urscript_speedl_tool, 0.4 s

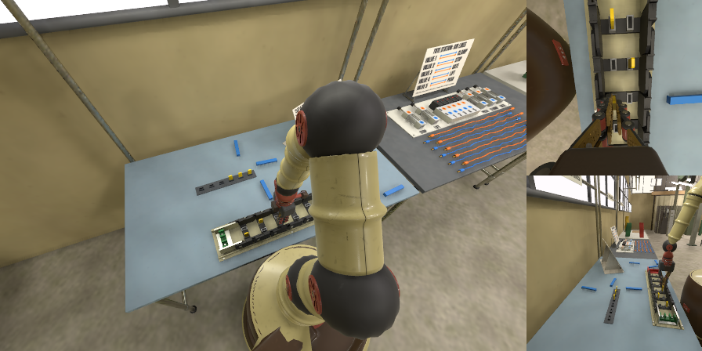R 79 844 382, 0 100 0, -37 0 93, 5. Base. Camera 1732, 0 81 59, 100 0 0

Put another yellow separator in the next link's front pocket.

speedl(in_tool([0.001, 0.005, 0.020, 0.00, 0.00, 0.00]), a=5)
rq_move(255)
set_base([0.000, 0.000, 0.000])
